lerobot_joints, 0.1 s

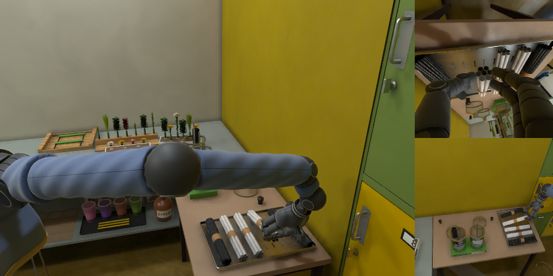R joints 14 108 -43 74 -58 54 -45, 466 -946 845, 27 42 -86, -55 80 22, 29, tips 0 -27 176, 15 25 178, -15 23 177. Torso joints 533. Base. Camera -431 -1077 1603, 84 36 -39, 39 -92 -2
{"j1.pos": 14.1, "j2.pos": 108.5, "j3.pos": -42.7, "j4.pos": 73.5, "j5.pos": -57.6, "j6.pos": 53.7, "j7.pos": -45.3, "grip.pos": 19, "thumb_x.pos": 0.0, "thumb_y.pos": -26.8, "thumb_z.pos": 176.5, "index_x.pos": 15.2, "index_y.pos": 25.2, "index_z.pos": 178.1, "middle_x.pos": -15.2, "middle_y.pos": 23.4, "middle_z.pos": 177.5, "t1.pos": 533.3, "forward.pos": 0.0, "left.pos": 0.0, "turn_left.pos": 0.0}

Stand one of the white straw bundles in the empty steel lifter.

{"j1.pos": 5.0, "j2.pos": 111.8, "j3.pos": -34.4, "j4.pos": 74.9, "j5.pos": -61.1, "j6.pos": 51.0, "j7.pos": -44.1, "grip.pos": 9, "thumb_x.pos": 0.0, "thumb_y.pos": -20.0, "thumb_z.pos": 174.4, "index_x.pos": 15.2, "index_y.pos": 19.2, "index_z.pos": 176.3, "middle_x.pos": -15.2, "middle_y.pos": 18.7, "middle_z.pos": 176.0, "t1.pos": 533.3, "forward.pos": 0.0, "left.pos": 0.0, "turn_left.pos": 0.0}
